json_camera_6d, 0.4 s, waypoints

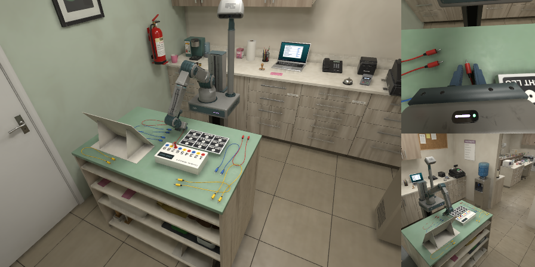R -122 -45 1753, 33 18 93, 91 19 -36, 25. Base. Camera 996, -6 -81 -58
{"arm": {"position": [-0.122, -0.045, 1.753], "rotation": [0.240, -0.965, 0.103, 0.914, 0.189, -0.358], "gripper": 0.025}, "base": [0.000, 0.000, 0.000]}

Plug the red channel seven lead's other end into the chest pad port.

{"arm": {"position": [-0.121, -0.043, 1.755], "rotation": [0.241, -0.965, 0.104, 0.914, 0.189, -0.358], "gripper": 0.000}, "base": [0.000, 0.000, 0.000]}
